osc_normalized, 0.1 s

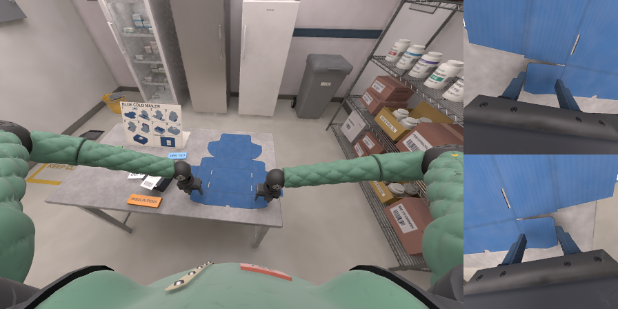R 502 -164 33, 1 14 -99, -10 -98 -14, 60. L 539 199 33, -2 -14 -99, -10 -98 14, 60. Base. Head 0 49. Camera 141 0 813, 66 0 -76, 0 -100 0

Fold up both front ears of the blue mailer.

[0.008, 0.053, 0.075, 0.093, -0.013, -0.005, -0.10, -0.006, -0.052, 0.077, -0.092, 0.011, -0.005, -0.10, 0.000, 0.000, 0.000, 0.000, 0.000]
